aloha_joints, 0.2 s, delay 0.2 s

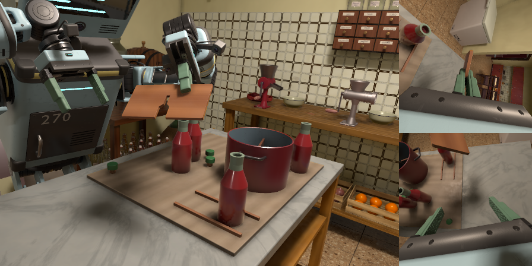R joints 140 40 -75 124 -94 89 65, 472 -109 240, 54 20 -82, 34 -94 0, 105. L joints 125 20 -64 82 -116 66 95, 685 6 295, 69 -49 -54, 18 -60 78, 5. Torso joints 358. Base. Camera 1127 -397 393, -67 68 -30, 70 72 6
[2.177, 0.341, -1.120, 1.433, -2.017, 1.146, 1.651, 0.05, 2.441, 0.701, -1.312, 2.164, -1.648, 1.560, 1.141, 0.95, 0.358, 0.000, 0.000, 0.000]

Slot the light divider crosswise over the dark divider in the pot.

[2.211, 0.410, -1.131, 1.382, -1.903, 1.288, 1.484, 0.00, 2.441, 0.701, -1.312, 2.164, -1.648, 1.560, 1.141, 0.95, 0.358, 0.000, 0.000, 0.000]
